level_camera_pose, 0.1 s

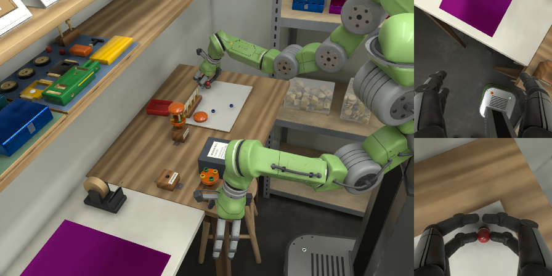R -75 951 1440, -31 91 29, 69 0 72, 3, tips 18 -13 128, 18 7 126, -18 19 130, -18 -17 130. L -22 828 579, -26 97 -2, -8 0 100, 126, tips 18 74 147, 18 -74 147, -18 -74 147, -18 74 147. Base. Camera 979, -4 66 75, 100 7 0
R481738610469591529569500572003t500500500i500500500m500500500r500500500 L495707395474597498492500600126t500500500i500500500m500500500r500500500 B500500500

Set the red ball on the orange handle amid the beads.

R481733610469591529569500572013t500498503i500508505m500496501r500502501
